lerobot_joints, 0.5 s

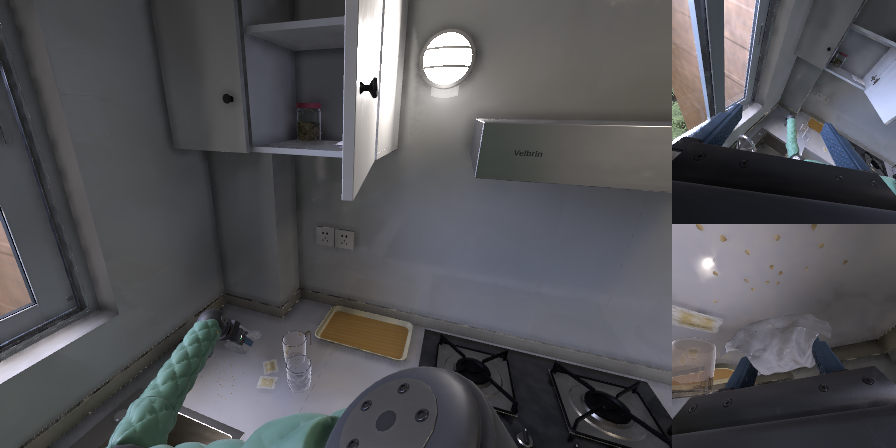R joints 55 -3 81 71 -71 -51 29, 751 -826 71, 1 -60 -80, 100 1 0, 64. L joints 80 37 -30 111 -84 70 12, 704 84 907, 34 -89 -29, -91 -39 12, 110. Torso joints 887. Camera 101 -87 867, 33 -88 -34, -93 -36 1
{"right_j1.pos": 55.4, "right_j2.pos": -2.6, "right_j3.pos": 81.4, "right_j4.pos": 71.0, "right_j5.pos": -71.3, "right_j6.pos": -50.6, "right_j7.pos": 28.6, "right_grip.pos": 58, "left_j1.pos": 80.0, "left_j2.pos": 36.6, "left_j3.pos": -30.2, "left_j4.pos": 110.9, "left_j5.pos": -83.6, "left_j6.pos": 69.6, "left_j7.pos": 11.7, "left_grip.pos": 100, "t1.pos": 886.9}

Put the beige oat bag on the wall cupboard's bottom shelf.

{"right_j1.pos": 56.8, "right_j2.pos": -3.4, "right_j3.pos": 81.1, "right_j4.pos": 74.1, "right_j5.pos": -71.2, "right_j6.pos": -52.3, "right_j7.pos": 26.0, "right_grip.pos": 53, "left_j1.pos": 79.9, "left_j2.pos": 36.6, "left_j3.pos": -30.2, "left_j4.pos": 110.9, "left_j5.pos": -83.6, "left_j6.pos": 69.6, "left_j7.pos": 11.7, "left_grip.pos": 100, "t1.pos": 887.5}
